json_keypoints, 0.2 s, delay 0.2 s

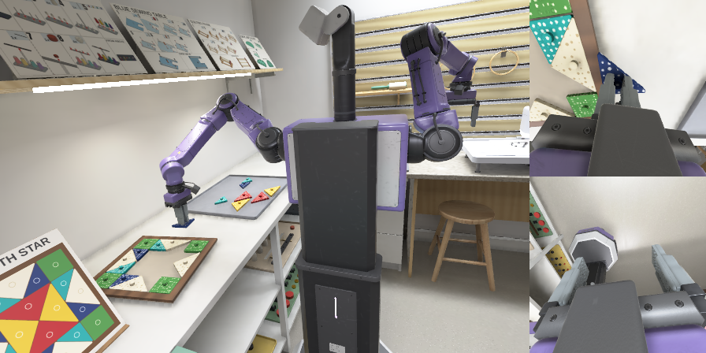R 474 -346 323, 0 0 -100, 0 -100 0, 94. L -40 609 77, 1 0 -100, 99 -13 1, 13. Base. Camera -834 -142 564, 86 41 -32, 40 -91 -11
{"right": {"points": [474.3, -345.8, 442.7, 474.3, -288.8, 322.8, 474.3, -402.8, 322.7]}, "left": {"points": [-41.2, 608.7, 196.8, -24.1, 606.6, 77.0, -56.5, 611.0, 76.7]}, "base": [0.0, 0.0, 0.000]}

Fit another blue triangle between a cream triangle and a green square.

{"right": {"points": [474.1, -345.7, 442.8, 474.2, -288.7, 322.8, 474.3, -402.7, 322.8]}, "left": {"points": [-130.5, 566.8, 186.2, -120.5, 566.1, 66.2, -140.8, 568.0, 66.2]}, "base": [-0.1, 0.0, 0.000]}
